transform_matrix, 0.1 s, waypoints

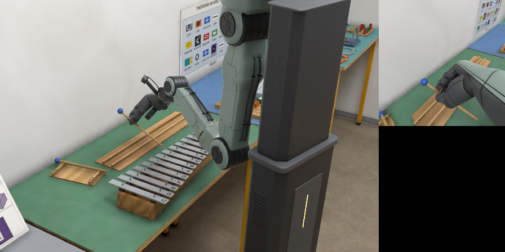R 612 -27 156, 37 54 -75, 71 -69 -15, 3, tips 20 44 148, 30 66 150, 8 65 150, -13 51 67. Base. Camera -778 1049 994, 64 -63 -44, -69 -72 3
matrix: 0.603 0.705 0.372 0.612 0.475 -0.692 0.543 -0.027 0.641 -0.151 -0.753 0.156; gripper: 0.003; thumb: 0.020 0.044 0.148; index: 0.030 0.066 0.150; middle: 0.008 0.065 0.150; ring: -0.013 0.051 0.067
base: 0.000 0.000 0.000

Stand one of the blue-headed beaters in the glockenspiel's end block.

matrix: 0.528 0.755 0.389 0.607 0.430 -0.632 0.644 -0.087 0.732 -0.173 -0.659 0.171; gripper: 0.001; thumb: 0.021 0.055 0.145; index: 0.030 0.060 0.148; middle: 0.007 0.060 0.147
base: 0.000 0.000 0.001
